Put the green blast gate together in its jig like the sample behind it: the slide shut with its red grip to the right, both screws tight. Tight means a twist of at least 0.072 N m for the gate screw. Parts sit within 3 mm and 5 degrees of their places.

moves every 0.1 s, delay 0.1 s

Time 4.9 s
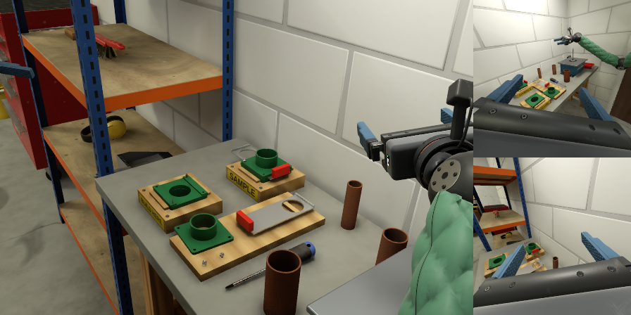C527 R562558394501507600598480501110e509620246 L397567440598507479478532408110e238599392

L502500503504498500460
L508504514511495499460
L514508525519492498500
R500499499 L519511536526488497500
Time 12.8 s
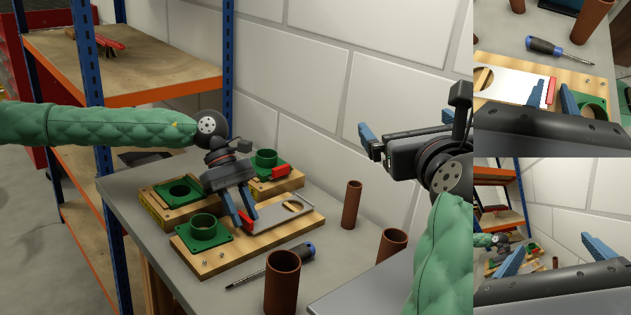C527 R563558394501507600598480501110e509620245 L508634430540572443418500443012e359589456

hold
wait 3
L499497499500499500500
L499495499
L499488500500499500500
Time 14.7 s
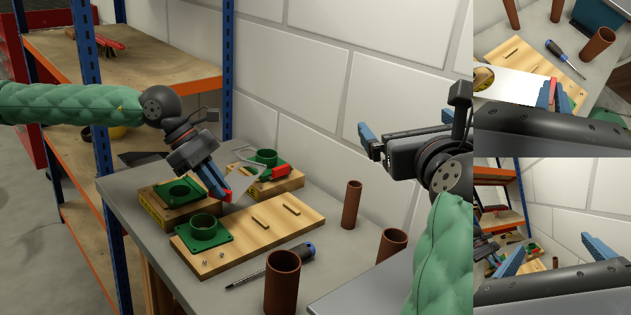C527 R562558394501507600598480501110e509620245 L495617433561574474463497407011e335580463

L487498510501480501500
L487500511501479501500
L488501512501480501500
L488501513500480502500
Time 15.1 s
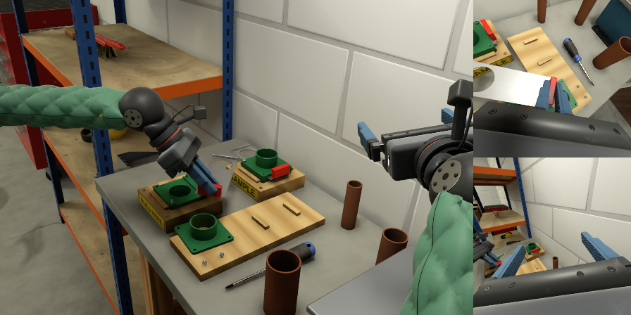C527 R562558394500507600598480501110e509620245 L490617437565576490488497401011e330581462

L488501513500480502500
L488502513501479502500
L488502514501479501500
L487502513501480501500
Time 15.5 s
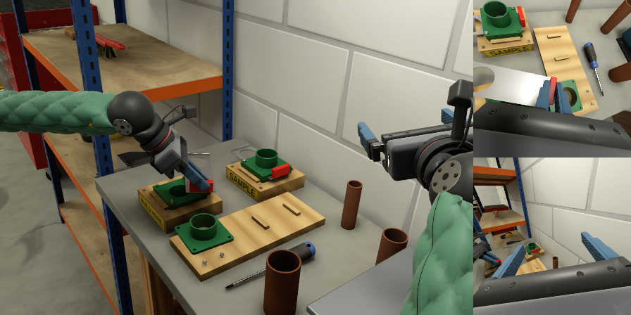C527 R562558394501507600598480501110e509620245 L485619443563577509517498401011e327584461

L487502513501480502500e503508496
L488504512501480502500e507509495
L491505510500481502500e509511494
L494509505500485501500e510513493
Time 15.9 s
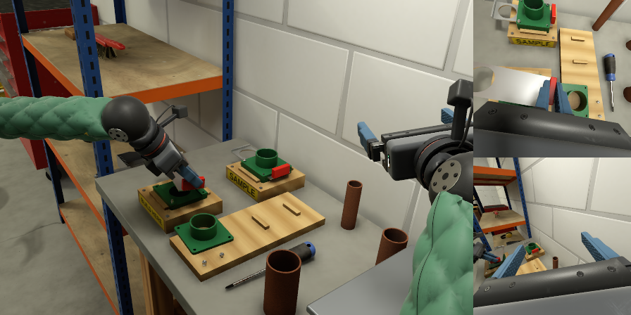C527 R562558394501507600598480501110e509620245 L480620448556578527544499410011e326587459

L496510502501489501500
L498508501501493501500
L499503500
L499500499500499500500
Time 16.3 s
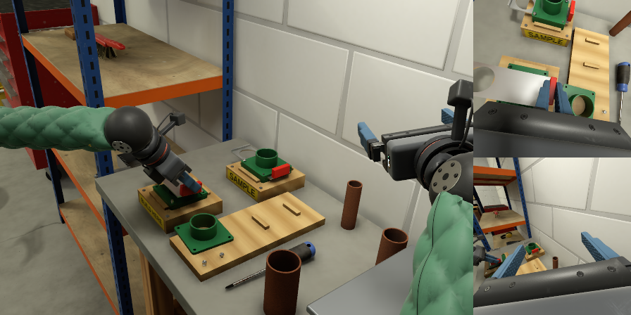C527 R562558394501507600598480501110e509620245 L479624450551579535557500418011e328591456

L499499499
hold
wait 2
L499500499
L499501499
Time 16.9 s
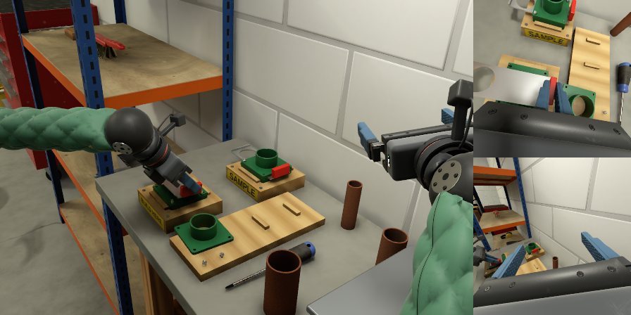C527 R562558394501507600598480501110e509620245 L479625449551579535557499418011e328592456

L499504500
L500506500
L500505500501500500500
L500503500502500499500
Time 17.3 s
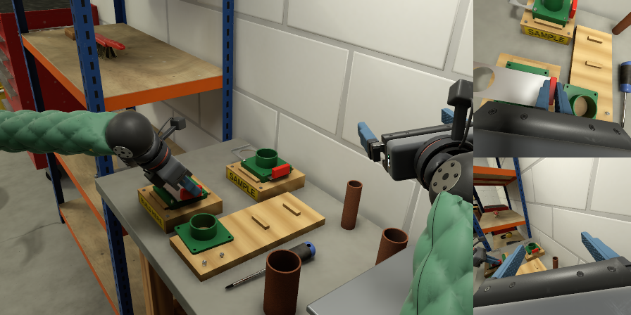C527 R562558394501507600598480501110e509620245 L479627450551579535557499418011e328592456

L500502500502500497500
L500502499502500496500
L499501499503500496500
L499500499504500496500
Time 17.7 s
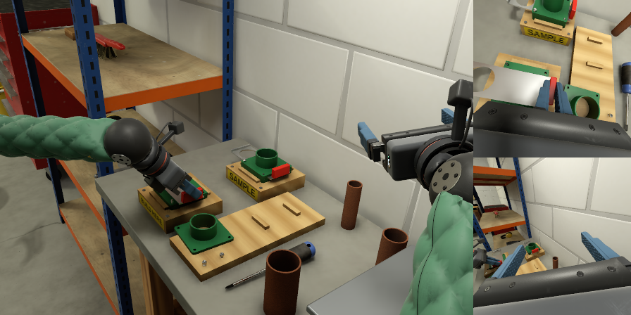C527 R562558394501507600598480501110e509620245 L480629450554576537557499418011e327594455

L498499499503500496500
L498499499502500497515
L499499499
hold
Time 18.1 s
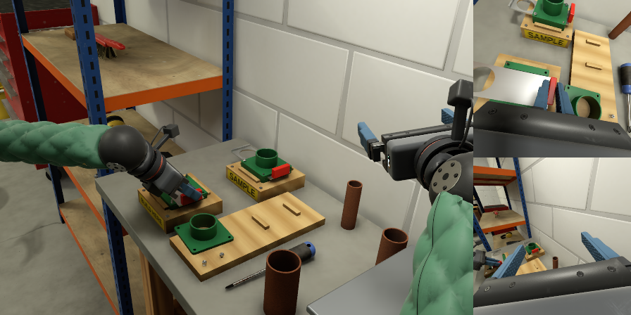C527 R562558394501507600598480501110e509620245 L479629450557572539557500418025e324595454

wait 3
L499498499
L498496499
L496492498
L494486496
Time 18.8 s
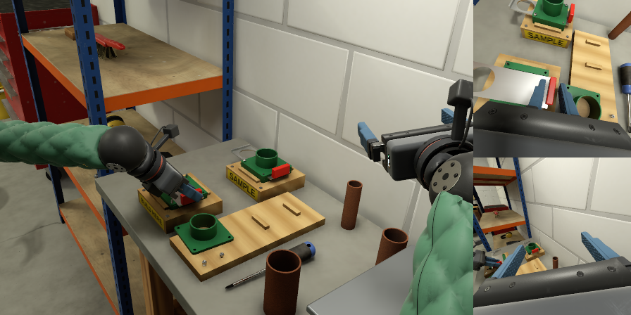C527 R562558394501507600598480501110e509620245 L479629449557572540557500418026e324595454

L492480493
L491477491500502500540
L494480488500506499540e495489506
L497486486500511498540
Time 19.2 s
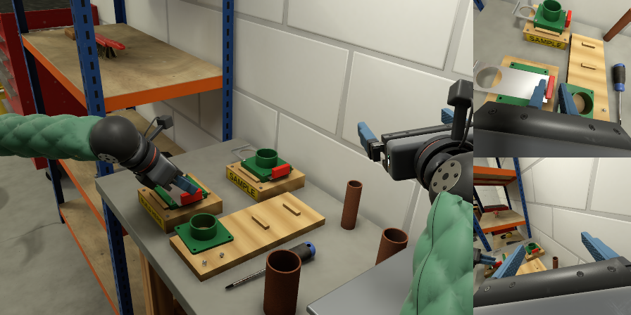C527 R562558394501507600598480501110e509620245 L476622447557572539556500417030e322593455

L501492483501515497520
L504495482501518497500
L506496480501520496500
L505497480501520496500
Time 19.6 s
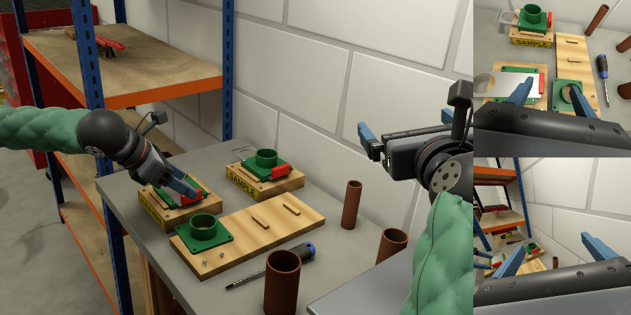C527 R562558394501507600598480501110e509620245 L477618441566570528539499408072e318589457

L504500480501519497500
L505501481501517497500
L504505482500514497500e503493504
L503508485500511498500
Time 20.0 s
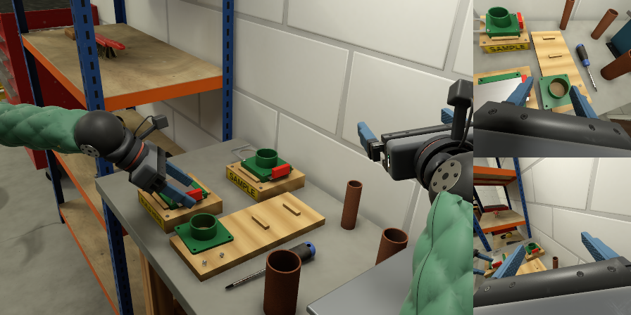C527 R562558394501507600598480501110e509620245 L479618433574566510514500401072e316585458

L502508490500507499500
L501505493500504499500
L500502496
L499500498
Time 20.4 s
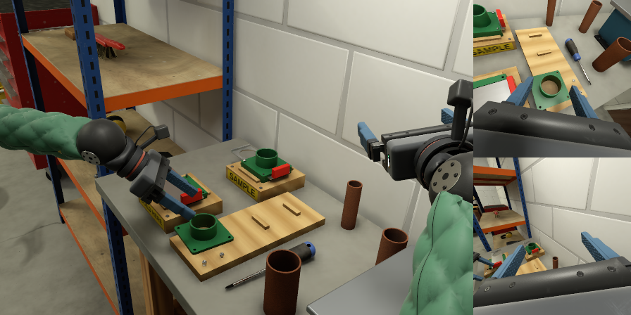C527 R562558394501507600598480501110e509620245 L480622428577564501502500400072e316584459

hold
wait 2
L500500499
L502503499
L505510499
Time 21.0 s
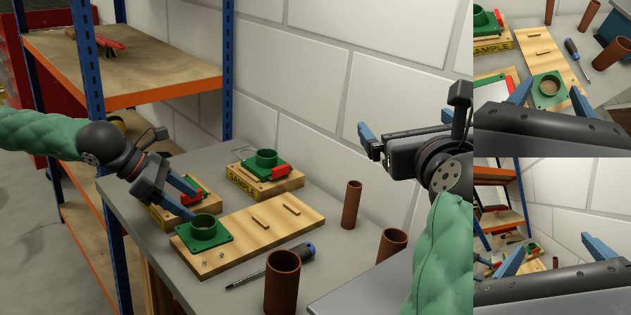C527 R562558394501507600598480501110e509620245 L481623428577564501502500400072e316585459

L508517499
L510521499
L510522499
L508519499
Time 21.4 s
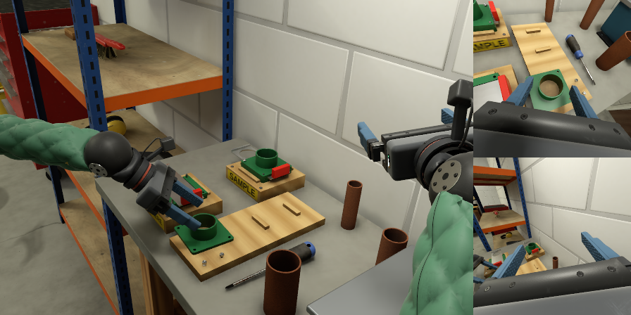C527 R562558394501507600598480501110e509620245 L484629428577564501502500400072e319588457

L506514499e511506498
L503507500501500500500e509502500
L501503500
hold
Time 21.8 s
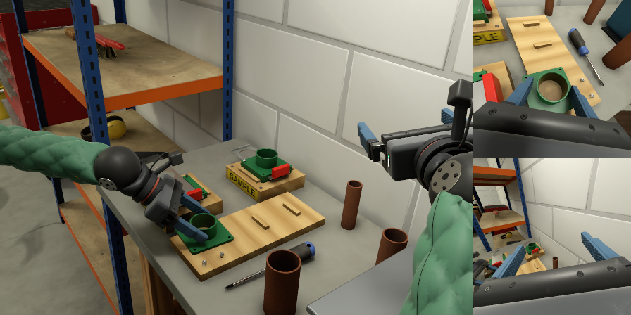C527 R562558394501507600598480501110e509620245 L487636428577564501502500400072e322591456

hold
L500498499500500500460
L500498499500500500460
L500498499500500500460
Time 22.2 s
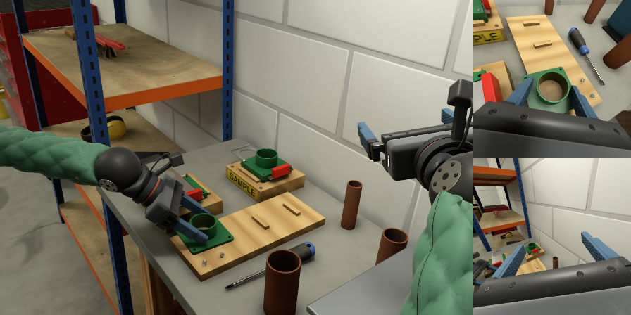C527 R562558394501507600598480501110e509620245 L487636428577564501502500400057e322591456

L499499499500500500490
L499499499500500500490
L499499499500500500490
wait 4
L499497500
L499495500
L500487499
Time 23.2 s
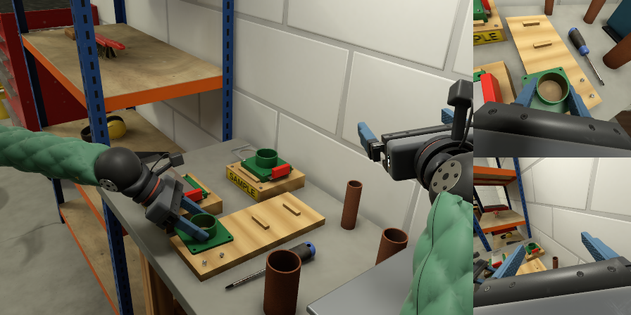C527 R562558394501507600598480501110e509620245 L487636428576564501502500400056e322591456

L500478499
L499470499
L498467501
L496468507e501483510
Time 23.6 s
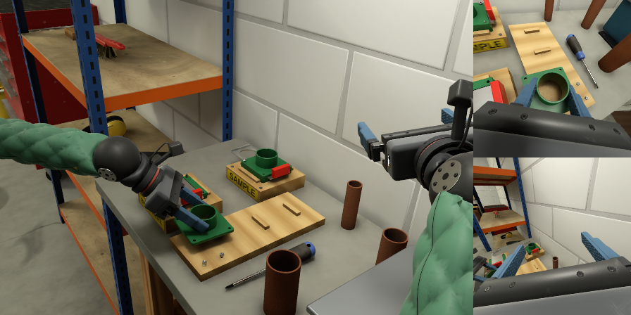C527 R562558394501507600598480501110e509620245 L487629428576564502502500400056e322589457

L492473516500499500500e495480510
L485483528e485480509
L480491539500498500500e478480507
L477497545499497500500e475480506
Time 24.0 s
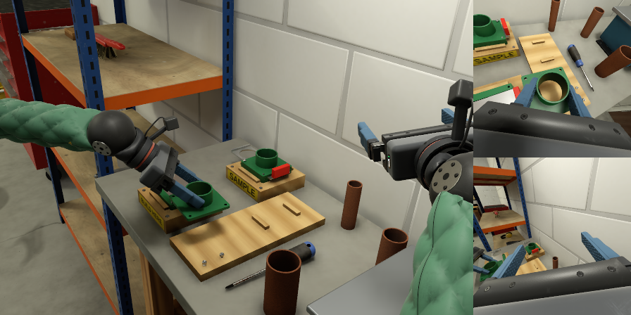C527 R562558394500507600598480501110e509620245 L482618437576565502503500400056e315579461

L476497547500497500500e476479505
L478499543500497500500e479482504
L482501535
L488504523500498500500
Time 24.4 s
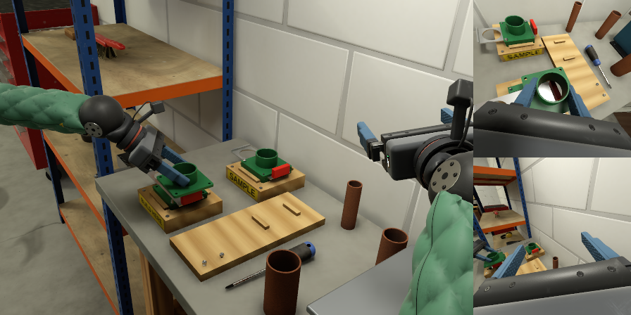C527 R562558394501507600598480501110e509620245 L474618453576565505507499400056e307572463

L493506512
L498505503
L500503500
hold
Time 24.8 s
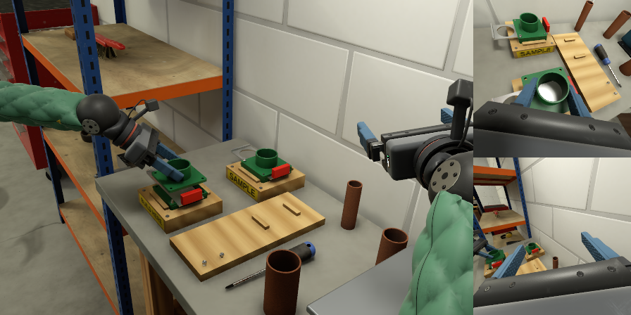C527 R562558394501507600598480501110e509620245 L471620460576565506508499400056e303571463

hold
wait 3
L500499498
hold
hold
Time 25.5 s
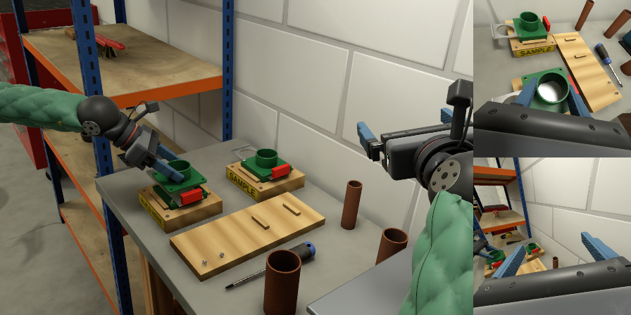C527 R562558394501507600598480501110e509620245 L471621460576565506508499400056e303571462

L500498498
hold
hold
L500500499
L499502499
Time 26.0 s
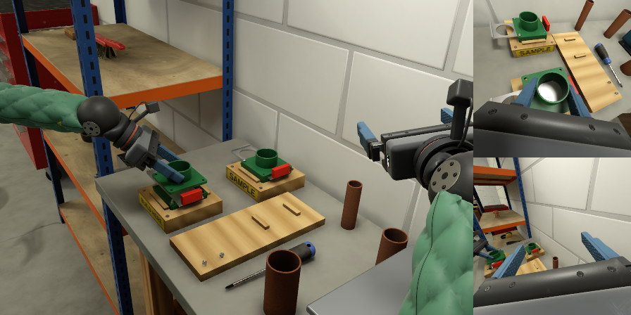C527 R562558394501507600598480501110e509620245 L471621460576565506508499400056e303571462

L499506498501500500500
L499509498
L500510498501500499500
L500507499
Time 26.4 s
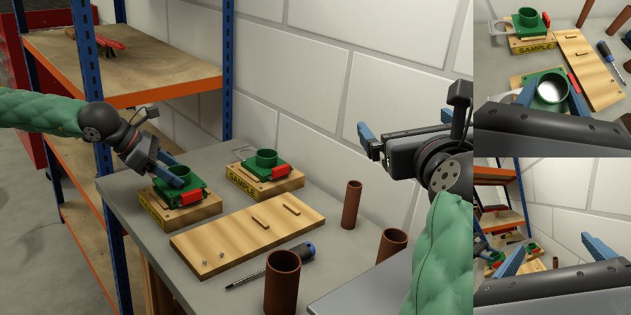C527 R562558394501507600598480501110e509620245 L471625460576565506508500400056e303573462

L500506499
L500505499
L500503498
L500501498500500500514
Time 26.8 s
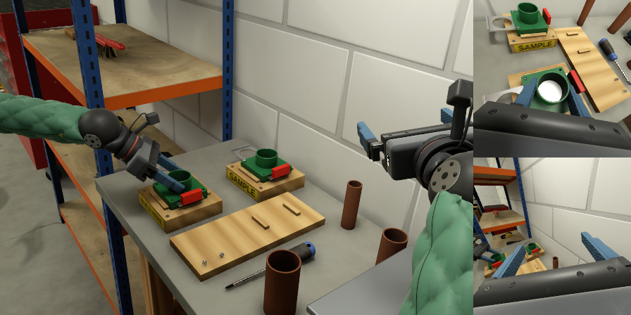C527 R562558394501507600598480501110e509620245 L471628460577564507508500400056e303574461

L500499498500500500512
hold
L500499499
hold
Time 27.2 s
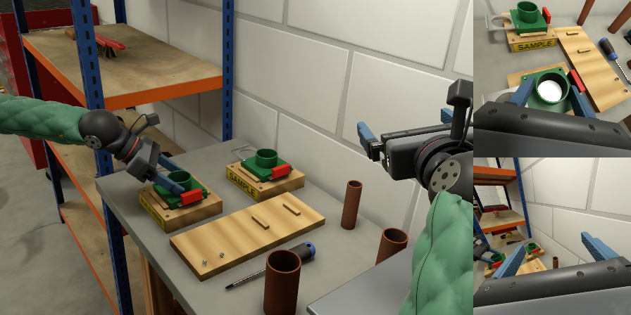C527 R562558394501507600598480501110e509620245 L471628460577564507508500400068e303575461

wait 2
L499498499
L498496498
L496490498
L494483498
L493477497500500501500e499488505
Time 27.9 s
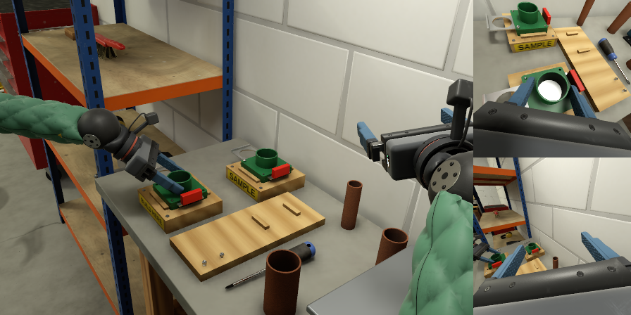C527 R562558394501507600598480501110e509620245 L470627460577564507508500400068e303574461

L492475495500499502460e500486506
L497479488497497506460e509494505
L502487479492494510460e521502504
L508494470489490515460e536509505
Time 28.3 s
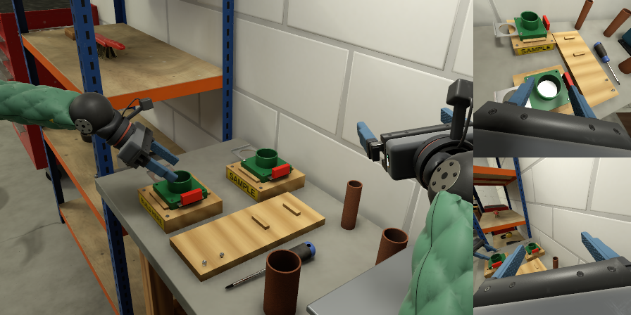C527 R562558394501507600598480501110e509620245 L468618456573568507511498401053e303569463

L512498465487486518500e549514504
L514501461487484520500e556516503
L513501462488484520500
L512501462489483520500
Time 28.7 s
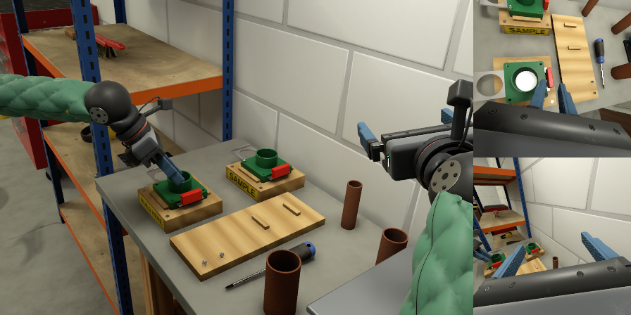C527 R562558394501507600598480501110e509620245 L472618445556583505530486406024e317573464

L512501462491482520500
L512501462492482520500
L512501460493481520500
L512504463495481518500
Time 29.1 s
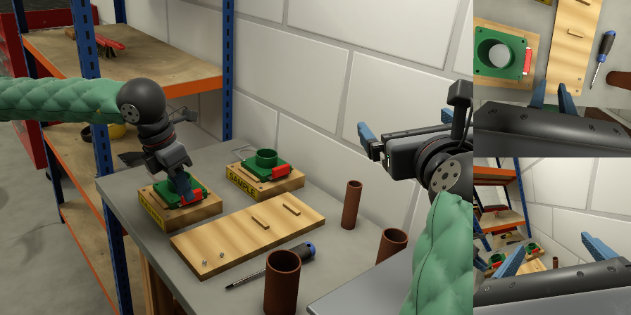C527 R562558394501507600598480501110e509620245 L478619428526597502559486421024e347579462

L513508462496481516500
L513516463497481512500
L513520467498481509500
L510522472498481506500
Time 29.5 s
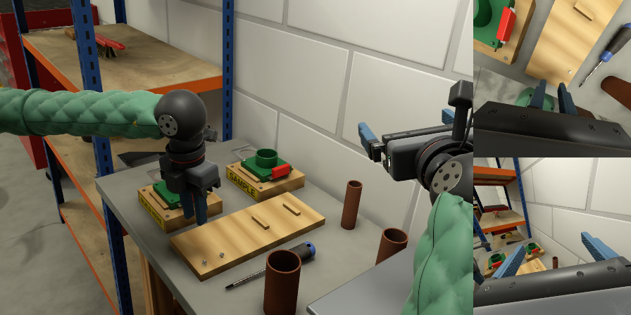C527 R563559394501507600598481501110e509620245 L484624413505600501580496441024e366587455

L508521479499480504500
L503518488500480502500
L501511495500481500500
L499506499500484500500
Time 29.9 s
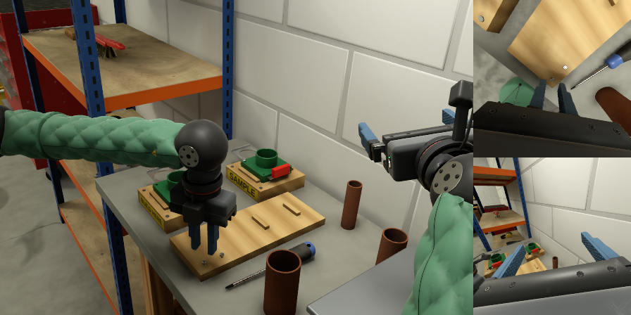C527 R563559394501507600598481501110e509620245 L487632405500600500594500466024e370594450

L499503500500488500500
L499501500500493500500
hold
hold
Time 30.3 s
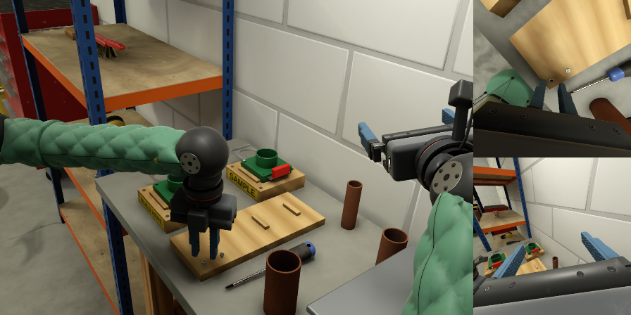C527 R563558394501507600598480501110e509620245 L487634405500600500598500480024e370595448

hold
hold
L498499501
L497499502
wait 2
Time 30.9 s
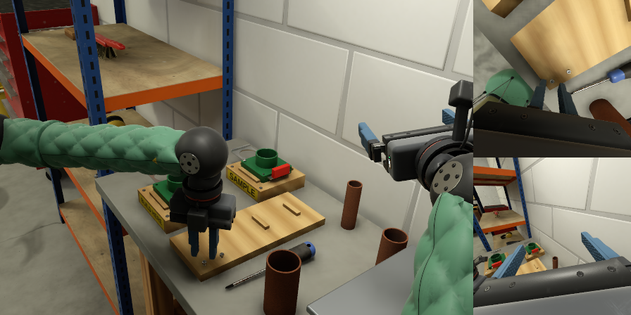C527 R563558394501507600598481501110e509620245 L487634405500600500598500480024e370595449

hold
L499499500
L499501500
L499505500
L499509500
L499510500
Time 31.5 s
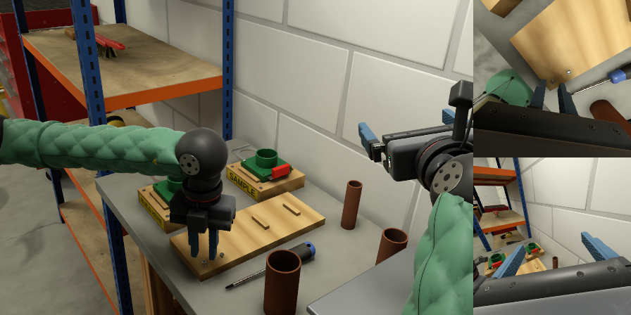C527 R563558394501507600598481501110e509620245 L487635405500600500598500480024e369596448

L499509500
L499505500
L498502500
hold
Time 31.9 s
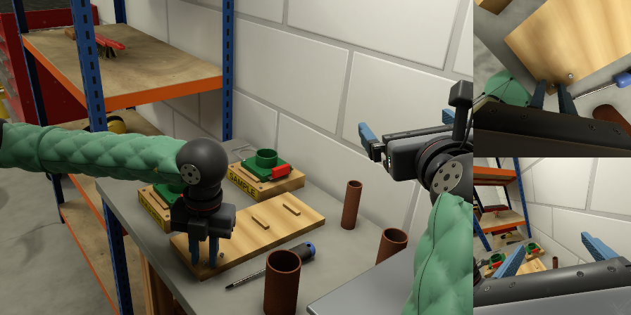C527 R563558394501507600598481501110e509620245 L487639406500600500598500480024e369597448

L499499500500500499493
hold
L499498500500500500500
L498498500500500500493
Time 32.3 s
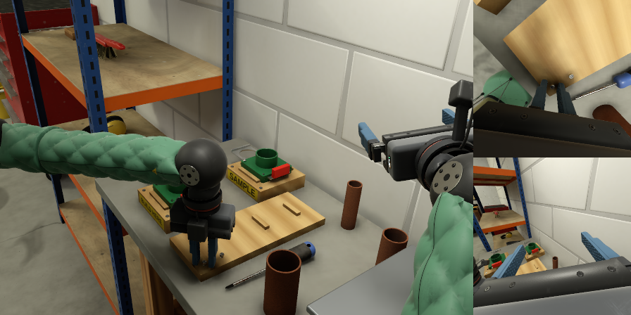C527 R563558394501507600598480501110e509620245 L487639406500600500598500480017e368597448

hold
L499499500500500500497
hold
hold
